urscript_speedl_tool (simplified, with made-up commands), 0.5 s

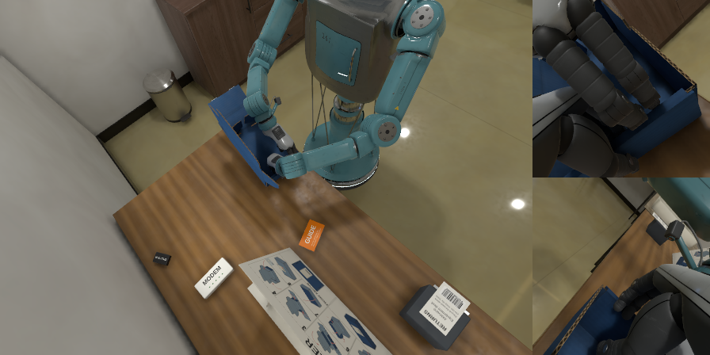R -50 875 559, 0 100 -3, 63 -2 -77, 41, tips 15 21 125, 21 77 126, 5 76 125. L -79 924 507, 0 100 0, 67 0 -74, 11, tips 12 -31 125, 21 -54 124, 4 -59 124. Base. Camera 960, -12 88 46, 99 14 0

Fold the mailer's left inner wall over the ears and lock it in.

right: speedl(in_tool([0.000, 0.000, 0.000, 0.00, 0.00, 0.00]), a=5)
right: rq_move(94)
right: set_thumb([0.000, 0.000, 0.000])
right: set_index([-0.001, -0.012, 0.000])
right: set_middle([-0.002, 0.007, -0.003])
left: speedl(in_tool([0.000, 0.000, 0.000, 0.00, 0.00, 0.00]), a=5)
left: rq_move(169)
left: set_thumb([0.006, 0.025, -0.003])
left: set_index([0.000, -0.027, 0.001])
left: set_middle([0.000, -0.035, 0.001])
set_base([0.000, 0.000, 0.000])
